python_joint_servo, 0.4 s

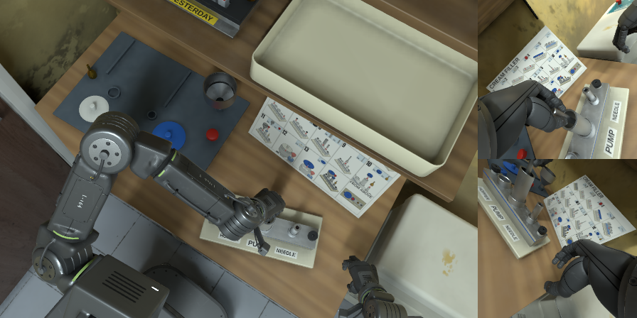R joints 120 87 -117 115 102 -56 -15, 453 -338 127, 0 0 -100, 77 64 0, 33, tips 13 17 104, 20 62 105, 5 62 105, -8 34 55, -18 32 50. L joints 135 6 -115 110 88 -55 95, 442 -88 199, -1 -4 -100, -98 21 0, 8, tips 12 -27 105, 20 -46 106, 5 -50 106, -8 -36 49, -18 -35 44. Torso joints 725. Base. Camera 182 -125 1251, 29 17 -94, 60 -79 5
right.servo_j([2.086, 1.522, -2.036, 2.001, 1.775, -0.976, -0.268])
right.gripper.move(0.033)
right.move_thumb(0.013, 0.017, 0.104)
right.move_index(0.020, 0.062, 0.105)
right.move_middle(0.005, 0.062, 0.105)
right.move_ring(-0.008, 0.034, 0.055)
right.move_little(-0.018, 0.032, 0.050)
left.servo_j([2.361, 0.105, -2.013, 1.928, 1.532, -0.963, 1.663])
left.gripper.move(0.008)
left.move_thumb(0.012, -0.027, 0.105)
left.move_index(0.020, -0.046, 0.106)
left.move_middle(0.005, -0.050, 0.106)
left.move_ring(-0.008, -0.036, 0.049)
left.move_little(-0.018, -0.035, 0.044)
torso.move(0.725)
base.move(0.000, 0.000, 0.000)

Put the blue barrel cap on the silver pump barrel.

right.servo_j([2.087, 1.522, -2.036, 2.002, 1.774, -0.976, -0.266])
right.move_thumb(0.014, 0.016, 0.104)
right.move_middle(0.006, 0.062, 0.105)
right.move_little(-0.017, 0.032, 0.050)
left.servo_j([2.385, 0.167, -1.971, 1.923, 1.591, -0.981, 1.558])
left.gripper.move(0.018)
left.move_thumb(0.012, -0.022, 0.105)
left.move_index(0.020, -0.054, 0.106)
left.move_middle(0.005, -0.055, 0.106)
left.move_ring(-0.008, -0.035, 0.053)
left.move_little(-0.018, -0.034, 0.047)
